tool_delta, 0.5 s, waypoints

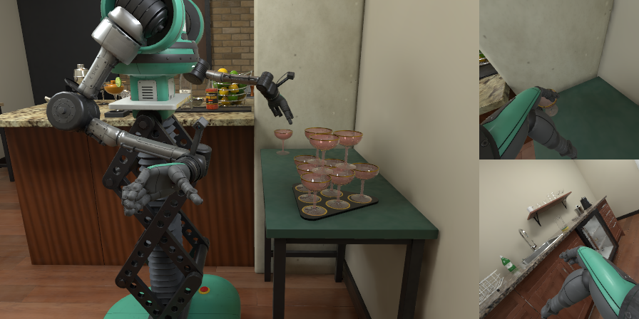R -137 250 600, 29 20 -94, -93 -17 -32, 96, tips 15 -12 123, 21 106 124, 4 106 125, -13 107 122, -28 104 102. L 212 278 1533, 46 89 -6, -12 0 -99, 96, tips 15 12 123, 24 -106 124, 6 -107 125, -10 -40 66, -21 -39 59. Base. Camera 465, 0 28 96, 100 1 0

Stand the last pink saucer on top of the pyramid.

R500500500 L453369529510500481500t500500500i500500500m500500500l500500500 B500500500
